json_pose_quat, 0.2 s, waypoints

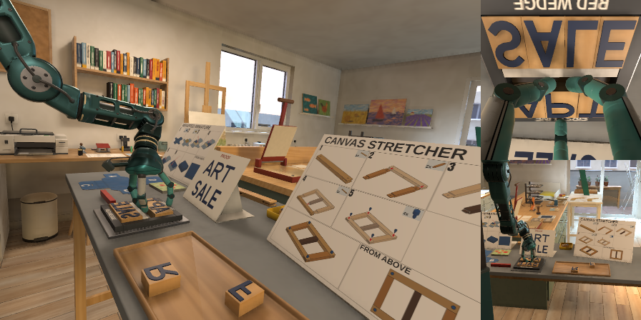R 409 184 34, 3 3 -100, -12 99 2, 48, tips 0 -16 153, 14 8 153, -56 33 154. Base. Camera 635 -498 271, 4 99 -14, 100 -3 7
{"arm": {"position": [0.409, 0.184, 0.034], "rotation": [0.016, -0.059, 0.998, 0.013], "gripper": 0.048, "thumb": [0.000, -0.016, 0.153], "index": [0.014, 0.008, 0.153], "middle": [-0.056, 0.033, 0.154]}, "base": [0.000, 0.000, 0.000]}

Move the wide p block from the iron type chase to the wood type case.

{"arm": {"position": [0.408, 0.183, 0.034], "rotation": [0.025, -0.059, 0.998, 0.018], "gripper": 0.045, "middle": [-0.053, 0.031, 0.153]}}
